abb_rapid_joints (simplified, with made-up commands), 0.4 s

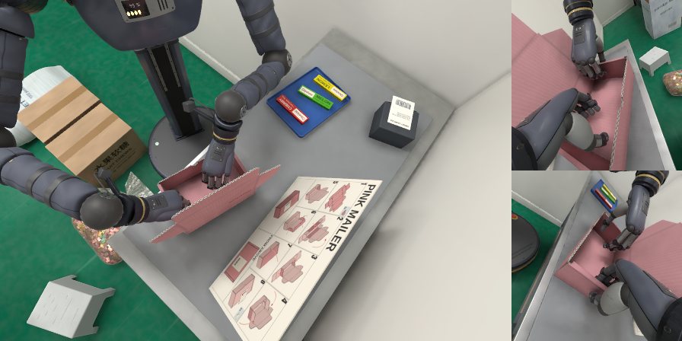R joints 45 41 -54 92 83 -69 -62, 517 -149 905, 14 -4 -99, -8 100 -5, 4, tips 17 40 121, 21 58 123, 4 59 123, -12 60 121, -27 61 109. L joints 28 18 -46 112 29 -80 11, 462 -1 920, 0 0 -100, -72 70 0, 45, tips 15 -17 124, 21 -77 125, 4 -77 125, -13 -78 121, -28 -80 109. Torso joints 768. Camera 716 -46 1617, -28 21 -94, 44 90 7
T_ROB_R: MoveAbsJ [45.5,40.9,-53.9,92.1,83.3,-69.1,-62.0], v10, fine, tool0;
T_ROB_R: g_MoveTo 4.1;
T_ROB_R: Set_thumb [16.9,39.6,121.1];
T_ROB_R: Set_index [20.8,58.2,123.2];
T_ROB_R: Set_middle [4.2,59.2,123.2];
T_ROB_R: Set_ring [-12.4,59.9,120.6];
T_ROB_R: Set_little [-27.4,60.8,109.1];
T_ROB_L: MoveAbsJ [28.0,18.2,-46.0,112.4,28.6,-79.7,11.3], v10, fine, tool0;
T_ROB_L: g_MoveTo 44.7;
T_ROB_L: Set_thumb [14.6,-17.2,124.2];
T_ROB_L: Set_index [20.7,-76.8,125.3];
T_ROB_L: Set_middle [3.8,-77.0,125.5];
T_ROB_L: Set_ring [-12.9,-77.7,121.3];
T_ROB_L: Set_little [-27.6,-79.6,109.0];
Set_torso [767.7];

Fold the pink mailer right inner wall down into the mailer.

T_ROB_R: MoveAbsJ [45.2,40.2,-54.1,91.0,83.2,-68.7,-62.5], v20, fine, tool0;
T_ROB_R: g_MoveTo 0.4;
T_ROB_R: Set_thumb [18.9,66.6,108.4];
T_ROB_R: Set_index [20.6,47.2,119.2];
T_ROB_R: Set_middle [4.3,51.4,121.2];
T_ROB_R: Set_ring [-12.2,57.2,119.8];
T_ROB_R: Set_little [-27.5,57.8,109.2];
T_ROB_L: MoveAbsJ [25.8,11.3,-51.3,121.9,10.2,-87.0,25.7], v200, fine, tool0;
T_ROB_L: g_MoveTo 45.1;
T_ROB_L: Set_thumb [15.1,-16.6,124.1];
T_ROB_L: Set_index [20.5,-76.8,124.8];
T_ROB_L: Set_little [-27.4,-79.6,109.0];
